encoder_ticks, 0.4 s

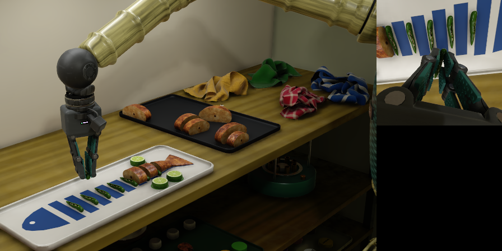R joints 109 5 58 76 -62 -68 -65, 822 133 66, -1 0 -100, 82 57 -1, 11. Torso joints 610. Base. Camera 353 1331 656, 18 -92 -36, -98 -19 0
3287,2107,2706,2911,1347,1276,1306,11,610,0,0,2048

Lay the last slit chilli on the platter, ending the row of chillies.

3239,2006,2744,2779,1342,1240,1111,9,609,0,0,2048
